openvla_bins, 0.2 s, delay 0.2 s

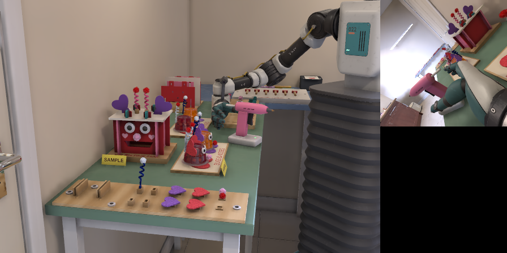R 157 -38 1430, 60 28 -75, -80 13 -58, 96, tips 15 -12 123, 21 105 124, 4 106 125, -13 107 122, -28 103 103. Base. Camera 434, 0 -96 -27

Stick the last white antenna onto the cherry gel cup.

142 137 113 128 126 127 216 128 136 129 128 117 129 128 118 127 128 119 128 128 121 132 128 128 128
